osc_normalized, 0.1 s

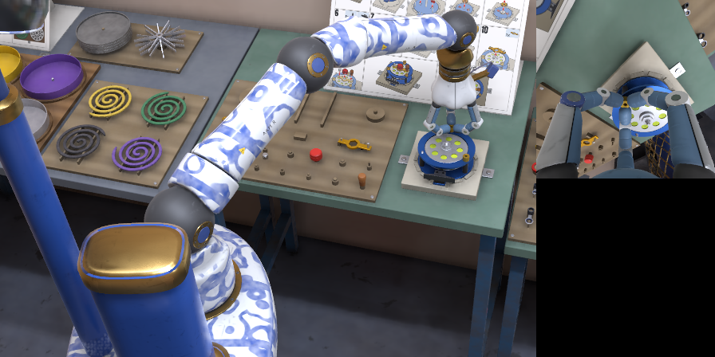R 475 -477 52, 0 -1 -100, -100 2 0, 8, tips 0 -12 132, 10 6 131, -11 6 131. Base. Camera -878 -301 1317, 69 11 -71, 5 -99 -10

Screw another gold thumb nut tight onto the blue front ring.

[-0.001, 0.000, -0.006, 0.002, -0.002, -0.315, 1.00, 0.000, 0.000, 0.000, 0.010, 0.004, 0.009, -0.013, 0.008, 0.007, 0.000, 0.000, 0.000]
